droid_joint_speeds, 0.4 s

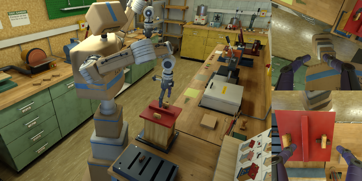R joints 119 15 -114 95 -71 26 103, 402 -156 224, 0 1 -100, 40 91 1, 102, tips 0 -60 146, 0 59 147. L joints 156 14 -105 106 -73 61 -88, 271 130 425, 0 0 -100, 0 -100 0, 30, tips 0 23 146, 0 -23 146. Torso joints 613. Base. Camera 353 -1064 813, -12 85 -51, 99 14 1

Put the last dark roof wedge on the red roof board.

[0.13, 0.42, -0.11, 0.37, 0.02, -0.05, -0.09, 0.44, 0.000, 0.022, 0.000, 0.000, -0.040, 0.000, 0.01, -0.01, -0.01, -0.02, -0.01, 0.01, -0.02, 0.76, 0.000, 0.000, 0.000, 0.000, 0.000, 0.000, -0.004, 0.000, 0.000, 0.000]
